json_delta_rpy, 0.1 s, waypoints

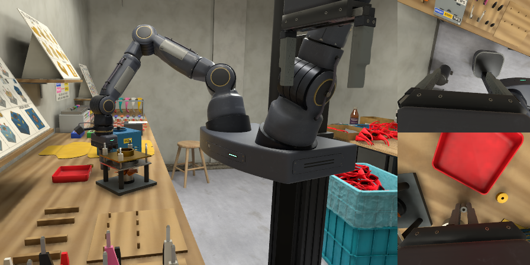R 463 -334 23, 0 0 -100, 31 -95 0, 14. L 299 438 343, 0 0 -100, 0 -100 0, 110. Base. Camera 654 744 337, -46 -87 -17, -88 47 2

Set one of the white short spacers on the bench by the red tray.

{"right": {"position": {"x": -0.1, "y": 0.0, "z": -6.7}, "rotation": {"roll": -0.1, "pitch": -0.1, "yaw": 0.5}, "grip": 0.00}, "left": {"position": {"x": 0.1, "y": 0.0, "z": 0.0}}, "base": {"forward": 0.1, "left": -0.5, "turn_left": 0.1}}
